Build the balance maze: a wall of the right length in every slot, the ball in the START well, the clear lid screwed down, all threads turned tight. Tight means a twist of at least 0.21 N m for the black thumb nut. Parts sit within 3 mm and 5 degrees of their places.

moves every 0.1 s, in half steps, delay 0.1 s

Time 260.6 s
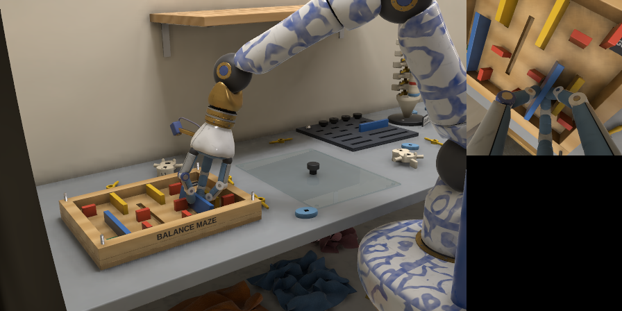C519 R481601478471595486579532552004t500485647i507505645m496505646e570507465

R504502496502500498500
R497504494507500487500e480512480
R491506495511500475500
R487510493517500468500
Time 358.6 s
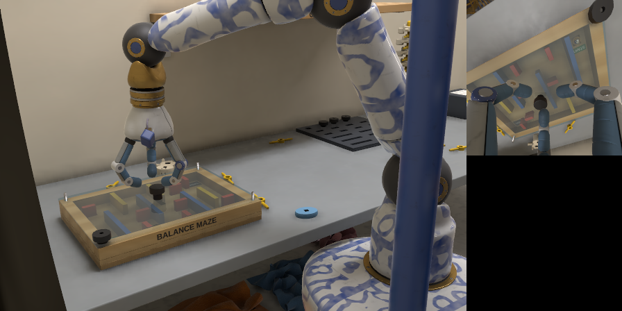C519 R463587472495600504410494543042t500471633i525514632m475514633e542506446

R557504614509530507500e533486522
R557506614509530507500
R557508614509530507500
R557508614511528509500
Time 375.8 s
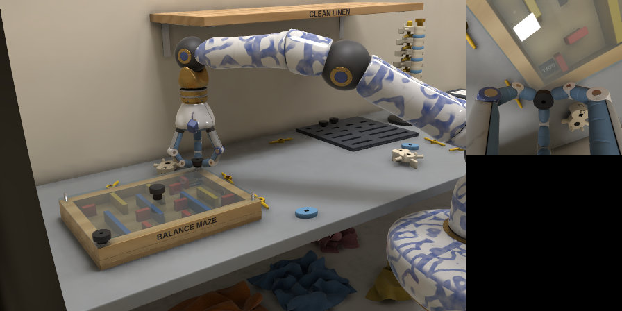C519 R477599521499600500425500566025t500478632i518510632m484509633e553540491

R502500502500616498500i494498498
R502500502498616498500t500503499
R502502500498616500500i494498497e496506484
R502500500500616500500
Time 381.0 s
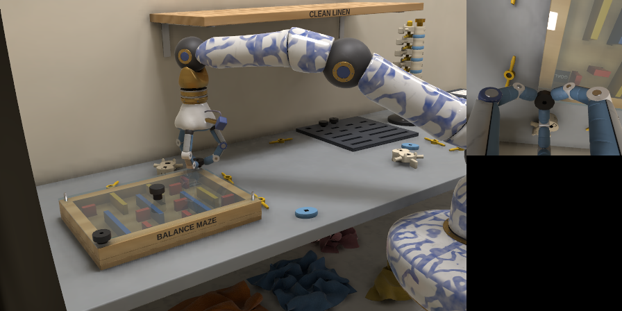C519 R477599520500600500401500513024t500479632i518509632m483510631e554539492

R500498500500618500500
R500498500500618498500
R500498500500618498500t500504498i494499497
R500498500500618500500m504497497
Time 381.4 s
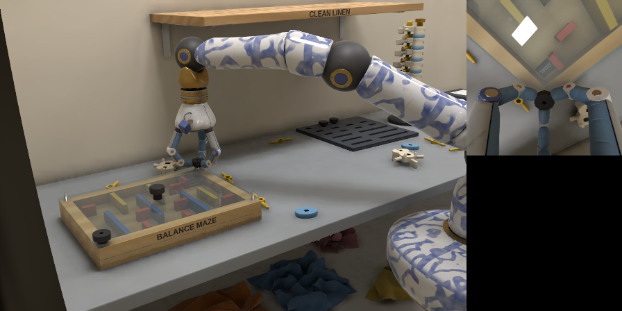C519 R477599520500600500439500580024t500479632i518509631m482510631e553541490

R500498500500618500500
R500498502500616500500
R500498502500616500500
R500498502500618500500
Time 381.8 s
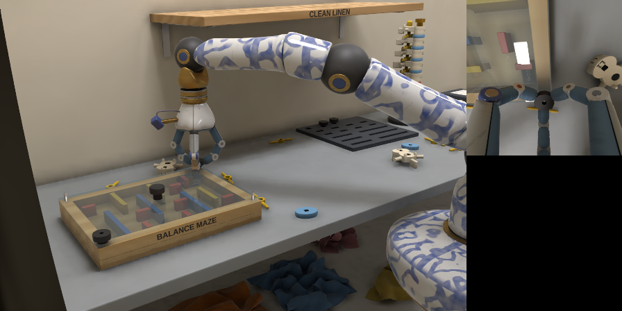C519 R477599520500600500535500594024t500480632i517510631m482509631e552541488

R500498500498618500500e494508487
R500498500500618500500
R500498502500618498500
R502498502500618500500
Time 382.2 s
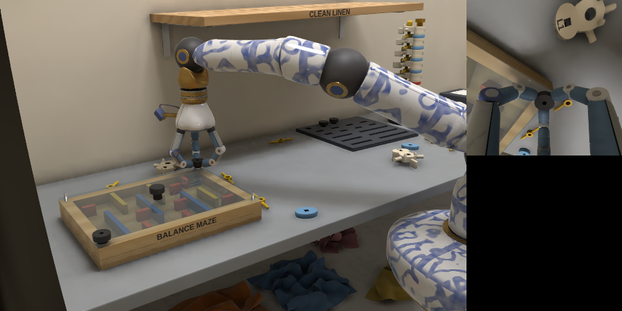C519 R477599520500600500591500541024t500480632i517510631m482510631e551543486

R502498500500602500500t500503499i496498498m504498498
R502498500500518500500t500501499i499499499m502499499
R500498500500428500500t500499500i501500500m500501500
R500498500500390500500i501501500m499501500
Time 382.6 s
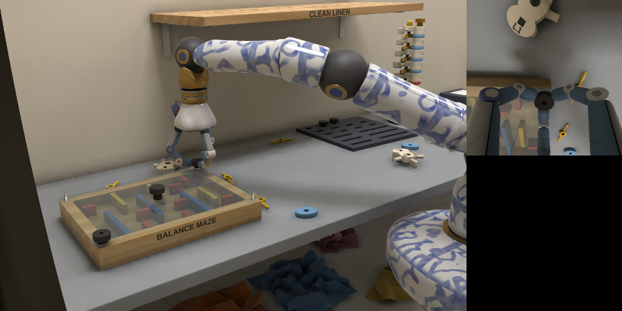C519 R477599520500600500593500537026t500479632i518511632m481509632e551543486

R500500502500382500500t500498500i502501500m499502500
R502500502500382502500t500497500i502501500m498502500
R500500500500382502500i502501500e504494502
R500498500500382500500m499500500
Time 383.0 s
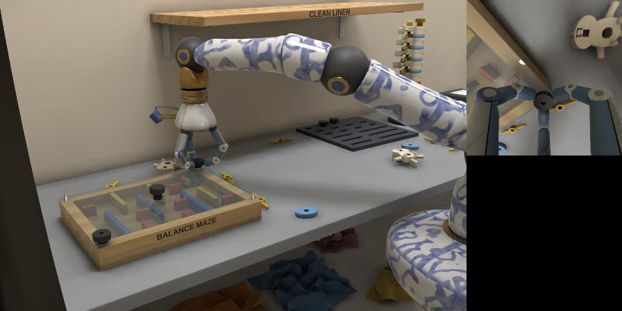C519 R477599520499600500539500592031t500476632i520512632m479511632e552541488

R500500500500382500500t500499500
R500498500500382502500i501500500m500501500
R502498498500382502500
R502500500500384500500t500499501i501500501m500501501
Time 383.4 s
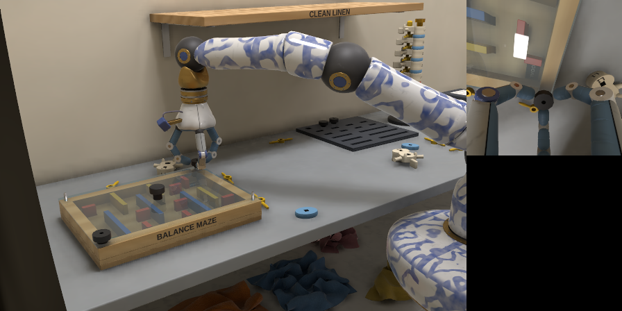C519 R477599520500600500452500588032t500475632i521512632m479512632e553540490

R500500500500384500500
R500498500500382502500
R500498500500382502500
R500500500502382500500e500500504
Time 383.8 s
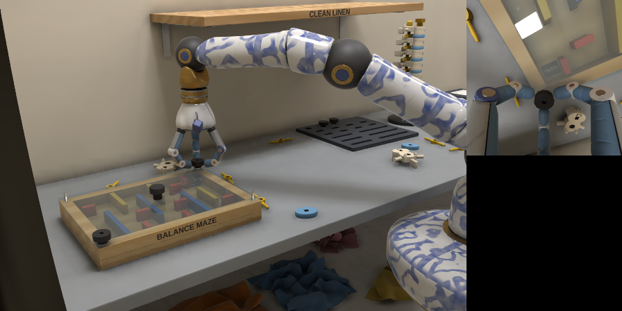C519 R477599520499600500400499506034t500475633i521512633m478512633e554539492

R500500500502384500500
R500500498500384500500
R500500500500382500500
R500500500500382502500
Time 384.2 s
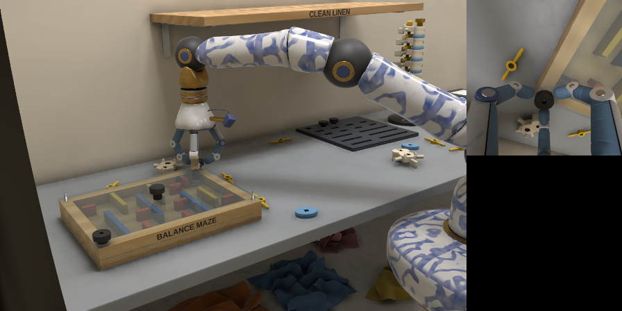C519 R477599520500600500425500434034t500475633i521512633m478512633e554539494

R502498500500382502500
R502498502502382500500
R500500500502384500500t500503500i497499500m503499500
R500500500500384502500t500503499i497499499m503499499
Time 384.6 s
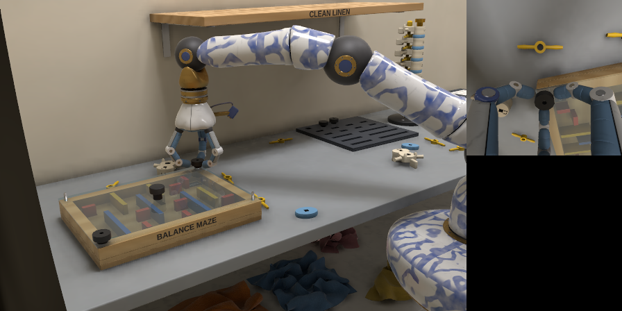C519 R477599520500600500505500400033t500475633i521512633m479512633e555538497

R500498500500390502500t500508497i491495495m509495495e502500504
R500498500500432500500t500503500i498498500m502498500
R500500500500478500500t500504498i494496496m507496496
Rt500507496i488493492m513494492
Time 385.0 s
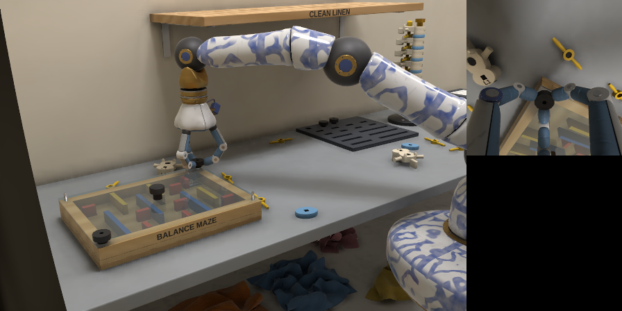C519 R477599520500600500555500416025t500480632i517510632m482510632e555539498

Rt500506496i489494493m511495493
R500498500500508500500t500504497i492495495m509496494
R500498500500550500500t500503498i493495496m508497496
R500498502502594500500i493496496m507497496
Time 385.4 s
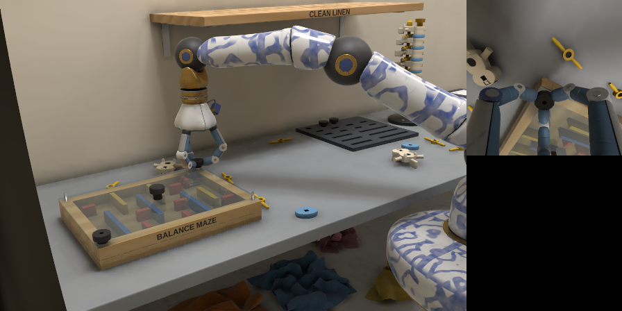C519 R477599520500600500540500408023t500480631i517510631m483510631e555539497

R500498502500614498500
R500500500500618498500m507496496
R500500500500618500500
R500500500500618500500
